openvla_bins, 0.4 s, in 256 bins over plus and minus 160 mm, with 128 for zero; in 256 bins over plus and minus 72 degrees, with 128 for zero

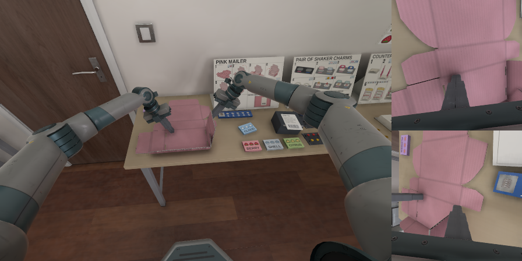R 81 -68 854, -52 61 60, 85 28 44, 0. L -134 -2 864, 38 58 72, 92 -33 -22, 0. Base. Head -5 48. Camera 657, 0 -67 -74

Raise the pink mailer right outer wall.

158 131 152 131 149 109 3 128 128 128 128 128 128 10 128 128 128 128 128
